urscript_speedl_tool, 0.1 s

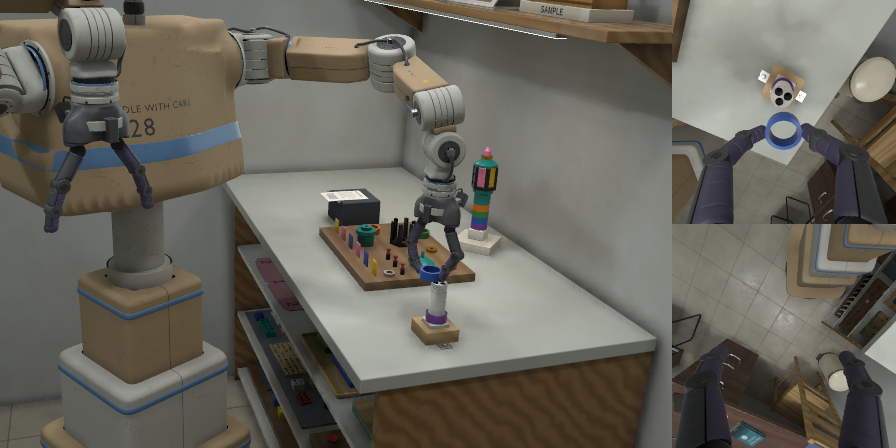R -305 347 990, 0 100 0, 66 0 75, 126, tips 0 -74 146, 0 74 147. L 204 549 1313, 0 100 0, 75 0 -66, 35, tips 0 26 146, 0 -26 146. Base. Camera 701, 2 34 94, 100 -5 0

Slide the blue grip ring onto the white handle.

speedl(in_tool([0.000, 0.000, 0.000, 0.00, 0.00, 0.00]), a=5) # right
rq_move(0) # right
set_thumb([0.000, 0.000, 0.000]) # right
set_index([0.000, 0.000, 0.000]) # right
speedl(in_tool([0.088, -0.001, 0.020, -0.06, 0.00, 0.00]), a=5) # left
rq_move(214) # left
set_thumb([0.000, 0.000, 0.000]) # left
set_index([0.000, 0.000, 0.000]) # left
set_base([0.000, 0.000, 0.00])
